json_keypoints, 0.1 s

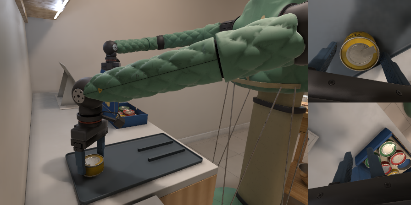R 803 -383 1022, -3 12 -99, -93 35 7, 28. L 919 277 885, 0 0 -100, 57 82 0, 84. Base. Camera 904 800 1204, -30 -92 -25, -95 30 5
{"right": {"points": [806.9, -397.4, 1141.2, 825.8, -391.7, 1020.4, 780.8, -374.8, 1023.7]}, "left": {"points": [919.2, 277.2, 1005.4, 948.4, 319.7, 885.2, 889.7, 234.1, 885.6]}, "base": [0.0, 0.0, 0.000]}

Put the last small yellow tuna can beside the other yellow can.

{"right": {"points": [806.7, -397.3, 1141.2, 825.7, -391.7, 1020.4, 780.7, -374.8, 1023.7]}, "left": {"points": [918.9, 277.5, 1007.0, 948.0, 320.1, 886.8, 889.4, 234.4, 887.1]}}
